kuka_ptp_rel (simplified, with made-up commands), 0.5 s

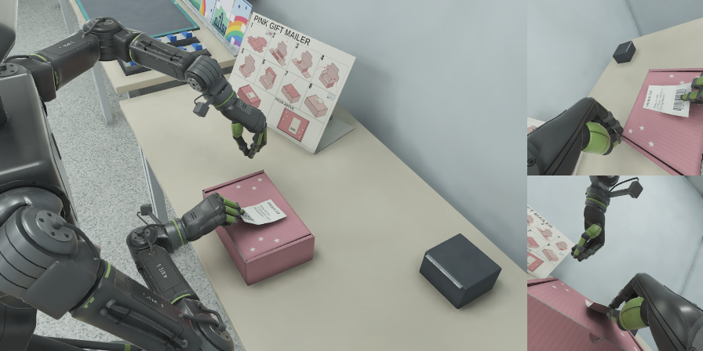R joints 38 21 -98 112 -58 -96 94, 425 -3 918, 84 2 -55, 55 1 84, 0, tips 16 40 124, 17 50 125, 6 45 63, -10 43 56, -22 42 51. L joints 81 48 -87 107 66 -55 31, 511 130 972, -1 0 -100, -83 56 1, 0, tips 15 -41 124, 21 -51 126, 4 -50 125, -13 -51 122, -27 -53 109. Torso joints 456. Base. Camera 147 -746 1733, 31 68 -66, 91 -42 -1

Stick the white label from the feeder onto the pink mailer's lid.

R: PTP_REL {A1 -0.68, A2 -0.14, A3 -0.28, A4 -0.75, A5 -0.70, A6 0.04, A7 0.58}
